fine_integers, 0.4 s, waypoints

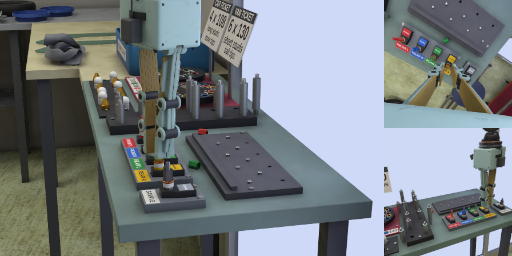R 590 -391 874, -1 2 -100, -92 -38 0, 23. Camera -410 -229 1208, 93 -20 -29, -21 -98 0
59019,-39073,87386,-26003,17333,280,2262

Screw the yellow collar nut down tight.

59052,-38961,87176,-26315,17159,45,965
